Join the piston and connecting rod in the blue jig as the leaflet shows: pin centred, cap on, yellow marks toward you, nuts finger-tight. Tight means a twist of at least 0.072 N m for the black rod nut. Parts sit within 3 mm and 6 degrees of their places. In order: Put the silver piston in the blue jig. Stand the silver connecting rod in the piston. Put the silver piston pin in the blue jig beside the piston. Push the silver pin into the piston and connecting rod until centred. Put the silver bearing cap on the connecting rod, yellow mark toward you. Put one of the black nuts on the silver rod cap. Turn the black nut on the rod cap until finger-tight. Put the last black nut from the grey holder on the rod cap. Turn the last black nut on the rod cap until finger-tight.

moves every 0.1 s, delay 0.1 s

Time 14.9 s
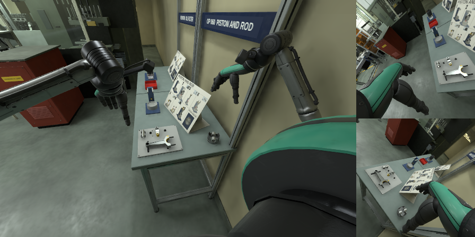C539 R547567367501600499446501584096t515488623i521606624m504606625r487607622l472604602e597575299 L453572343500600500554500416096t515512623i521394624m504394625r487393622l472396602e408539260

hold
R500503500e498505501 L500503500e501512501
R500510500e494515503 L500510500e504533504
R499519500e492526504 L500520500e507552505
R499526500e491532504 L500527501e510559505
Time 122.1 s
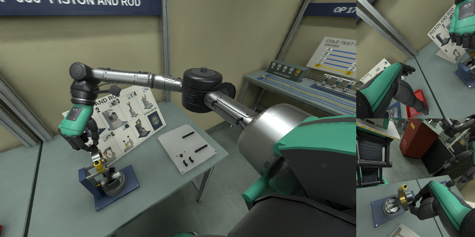C541 R432591318502600500467501406002t514534625i516557626m506543574r490541565l479539559e516543327 L391571274500600500554500416096t515512623i521394624m504394625r487393622l472396602e385541172

R501499501501556501500t503519493i503483493m500500497r500500497e550487515
R501499500500556501500m500500497r500500497l501500498e542478510
R500499500500552501500m500500497l501501498
R500499499500547501500t503518494m500500497r500500497l500500498e519466501
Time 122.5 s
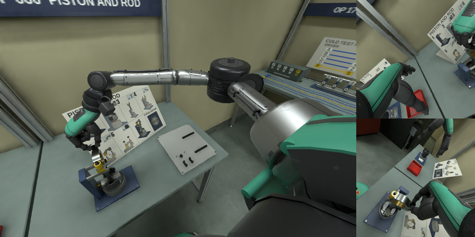C541 R432592318503600500411502454000t515535624i517557625m506544570r490540561l479539556e533538332 L391571274500600500554500416096t515512623i521394624m504394625r487393622l472396602e385541172

R500498499501544501500m500500497l500500498
R500499500500544501500m500500497r500501497l500500498e502476497
R500499500500544501500e497489498
R500499500500547500500m500500497r500501498l500501498
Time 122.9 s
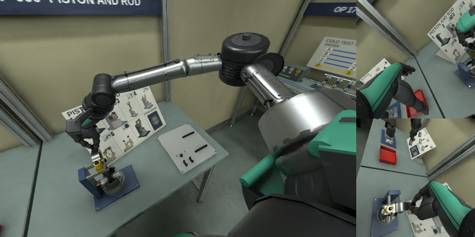C541 R432591318502600499401502513000t514535624i517557625m506544566r490541558l479540553e538526332 L391571274500600500554500416096t515512623i521394624m504394625r487393622l472396602e385541172

R500499500501553500500
R499499500501558500500
R499498500501560500500t504518494m500501499r499501499l500501499e454494486
R500498500501560499500
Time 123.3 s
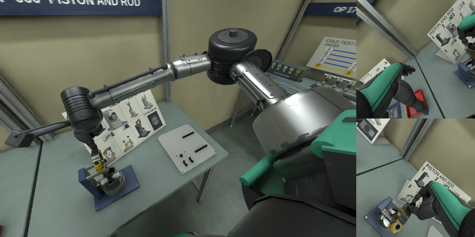C541 R432591318500600499435501576000t514535624i517557625m506544564r490541557l478541552e529524330 L391571274500600500554500416096t515512623i521394624m504394625r487393622l472396602e385541172

R500498500501559499500e449501479
R500498500501552499500
R501498500501539499500
R501499500501524499500
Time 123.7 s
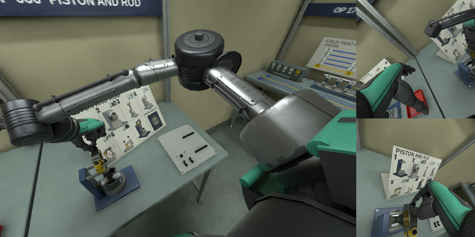C541 R432591319500600500504500600001t515535624i517557625m506545563r490542556l478542551e512524323 L391571274500600500554500416096t515512623i521394624m504394625r487393622l472396602e385541172

R501498500500512499500
R501498500500505499500
hold
Rt505519494i502484494r500501499
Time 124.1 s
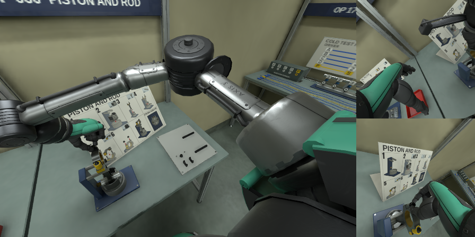C541 R432591318500600501521499598001t515535624i517557625m506545563r490542556l478542551e506526320 L391571274500600500554500416096t515512623i521394624m504394625r487393622l472396602e385541172

hold
hold
R500499500
hold
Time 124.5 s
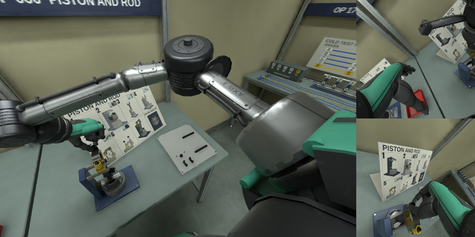C541 R433591318501600501520499598001t516535625i516558626m506545563r490543556l478542551e506526320 L391571274500600500554500416096t515512623i521394624m504394625r487393622l472396602e385541172

Rt501509497i501491497
R500498500t499500500i501500500
R500498500500497500500t500499500i500501500
R500497500500491500500t500499500i500502500
R500498500500479500500t500499500i499502500e515491507
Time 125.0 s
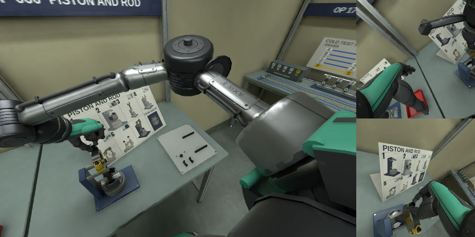C541 R432591318501600501519499598004t516534625i516559626m506545563r490543556l478542551e506526320 L391571274500600500554500416096t515512623i521394624m504394625r487393622l472396602e385541172

R500499500499463500500t500498500i499502500
R500500500499452500500t500495499i499505499m500500502r500499504l500499503
R500499500499447500500t500496499i500503499m500499507r500499503e545496519
R501500500500447500500i500502500m500500505r500498507l501498506
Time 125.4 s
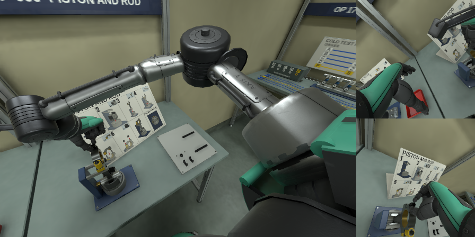C541 R432590318501600500475500597007t516531625i515562626m506545563r490542556l478541551e516523325 L391570274501600500554500416096t515512623i521394624m504394625r487393622l472396602e385541172

R501500500500447500500m500500503r500499504
R501501499499447500500t499500500m500499504l500500503e539507511
R500500499498448501500r500500502l500500502
R500499500499450501500m500499504r500500502
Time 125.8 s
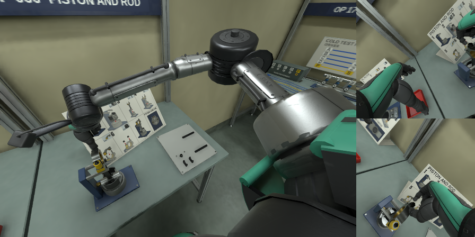C541 R432590318502600500417502555010t516529624i515565626m506544569r490541562l478540557e532524331 L391571274500600500554500416096t515512623i521394624m504394625r487393622l472396602e385541172

R500500500499452501500r500500502
R500500501499454501500m500501502r500500502l501500501
R499500501499455500500e497533503
R500500500499454500500
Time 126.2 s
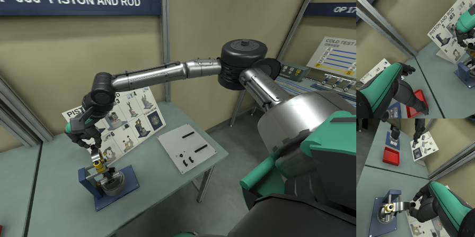C541 R432590318502600500400502492010t515529624i516564626m506543573r490541565l478539559e538530332 L391571274500600500554500416096t515512623i521394624m504394625r487393622l472396602e385541172

R500501499498452499500
R500500500498449500500
R500501499499447500500
R500501499499447500500e452505484
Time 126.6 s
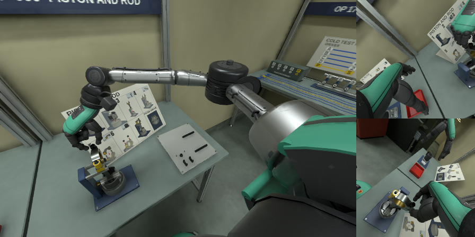C541 R432590318502600500426502432010t515529624i516564626m506544574r490541565l479539559e530541331 L391570274500600500554500416096t515512623i521394624m504394625r487393622l472396602e385540172

R500500498499455500500
R500500499500468499500
R501501500501481499500
R501500501501491499500
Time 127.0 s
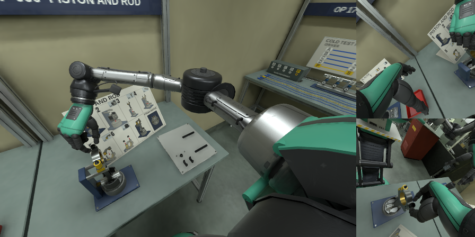C541 R433590318502600499479500402010t515529624i516564626m506544574r490541566l479539559e514543326 L391571274500600500554500416096t515512623i521394624m504394625r487393622l472396602e386541172

hold
hold
R500500500500500500500
hold
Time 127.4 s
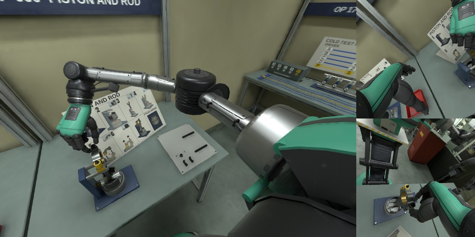C541 R432590318502600500487500401010t515529624i515564626m506544574r490541566l479539559e511543324 L391571274500600500554500416096t515512623i521394624m504394625r487393622l472396602e385541172

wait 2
R501500500500504500500t500503500i500495499
R501500500500507500500t500504500i500494499
R501500501500506501500t500504500i500498500
R501500500500505501500t500504500i500502500
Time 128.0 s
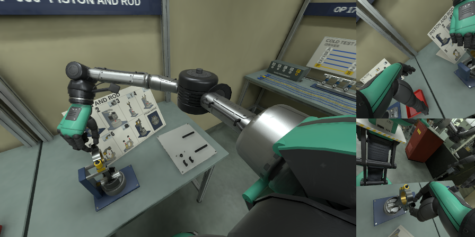C541 R433590318502600500481500402005t515532624i516560625m506544574r490541566l479539559e513543325 L391571274500600500554500416096t515512623i521394624m504394625r487393622l472396602e385541172

R500500500500511500500t500504500
R500499500500520500500t500504500
R500499500501535500500t500501500i500498500e535495514
R500499500501548500500t501507498i501491498m500500498r500500499l500500499
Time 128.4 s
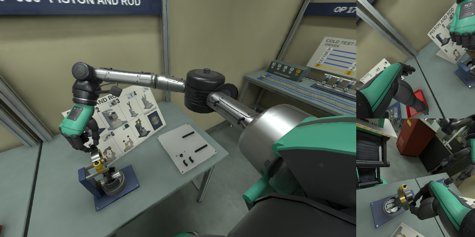C541 R433591318502600500462501408003t515535624i516562625m506544574r490541566l479539559e518544327 L391571274500600500554500416096t515512623i521394624m504394625r487393622l472396602e386541172

R501499500500555501500t502513495i502485495m500500497r500500497l500500497
R501499500500555502500t502516494i502485494m500500497e541483509
R500499500500552502500t502517494i503485495m500500497r500500497
R499499500500548501500t502516494m500500497r500500497l501501498
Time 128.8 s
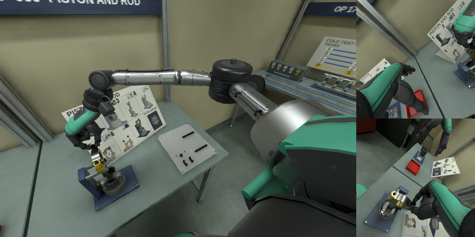C541 R433591318502600500410502457000t515536624i516559625m507544571r490541563l479540556e534539332 L391570274500600500554500416096t515512623i521394624m504394625r487393622l472396602e385541172

R499499499500545501500m500500497l501501498
R500499499500545501500m500500497r500500497l501501498
R500498500500546501500m500500497l500500498
R500498501500550500500t502515495i501484494m500500497r500501497l500500498
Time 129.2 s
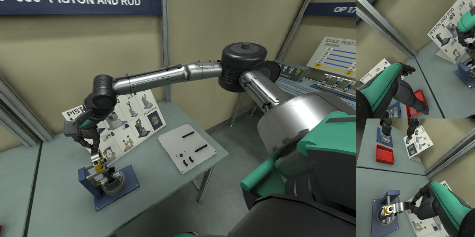C541 R433591318501600499402501519000t515537624i517560625m507544567r490541560l479541554e539530333 L391570274500600500554500416096t515512623i521394624m504394625r487393622l472396602e385541172

R500498501501555500500
R499498500501558500500m500500497r500501498l500501498
R499498500501558500500
R499499500501558499500e451498483
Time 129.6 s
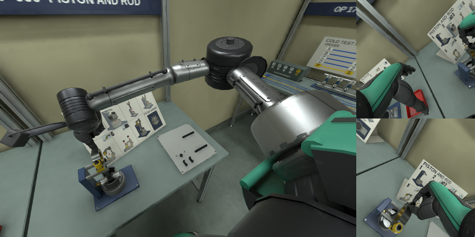C541 R433591318500600499441501581001t515536624i516559625m507544564r490542557l479541552e529528330 L391570274500600500554500416096t515512623i521394624m504394625r487393622l472396602e385541172

R500498500501558499500t502517494i502486495m500501499r499501499
R501498500501548499500
R501499500501534499500
R501498501500520499500
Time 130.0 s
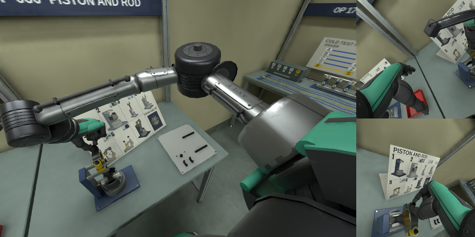C540 R433591319499600500507500600001t515536624i516559625m507545563r490542556l478541551e511529324 L391571274500600500554500416096t515512623i521394624m504394625r487393622l472396602e385541172

R501498501500510499500
hold
R500499500
hold
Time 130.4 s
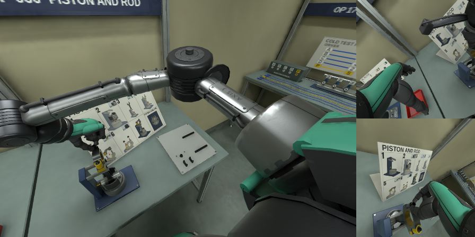C541 R433591318500600501520499598001t514536624i516559625m507545563r489542556l478541551e507531322 L391571274500600500554500416096t515512623i521394624m504394625r487393622l472396602e385541172

hold
R500498500t503514495i502488496
R500497500500499500500t501506498i501495498
R500497500500494500500t500499500i500501500
R500497500500486500500e509494505
R500498500500471500500t500499500i500502500
R500499500500457500500t500498500i499502500e534491516
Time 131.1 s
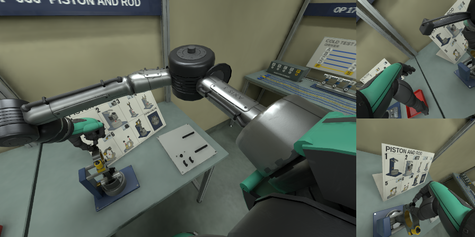C541 R433590318500600501512499599004t514534624i516560625m507545563r489542556l478541551e509530323 L391571274500600500554500416096t515512623i521394624m504394625r487393622l472396602e385541172

R501499500499449500500t500497500i499503500
R501500500499447500500t500497500
R501501499499446500500i500501500e543502514
R500500500500446500500t500498500m500500502r500498503l500499503
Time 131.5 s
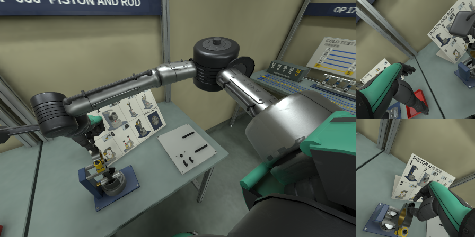C541 R432590318501600500450501587008t514531624i515563625m507545563r489542556l478541551e523528329 L391571274500600500554500416096t515512623i521394624m504394625r487393622l472396602e385541172

R500500500500447500500t501499500i500501500m500499507r500498506
R500501499499449500500m500499505r501498506l501497504
R500500500499451501500m499499507r500500503l501499504e517508503
R500500500499452501500m499500505r500500502l500500503 Le500500500
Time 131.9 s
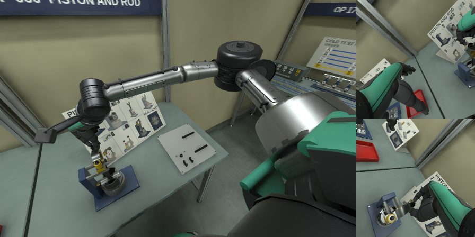C541 R432590318502600501405502531009t515530624i515564625m507544568r490540561l478540554e537530332 L391571274500600500554500416096t515512623i521394624m504394625r487393622l472396602e385541172

R500499501499453501500m500500505r500500502l500500503
R501502499498452500500r500500502
R500499499499451500500m500500502r500500502
R500501499499449499500r500500502l501500501
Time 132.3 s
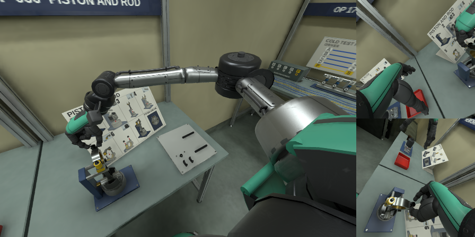C541 R433590318502600501406502467009t515530624i515564625m507543573r490540564l478539558e537536333 L391571274500600500554500416096t515512623i521394624m504394625r487393622l472396602e385541172

R500501499499447499500
R500501499499446499500e452507486
R500501499499452500500
R500501499500464500500
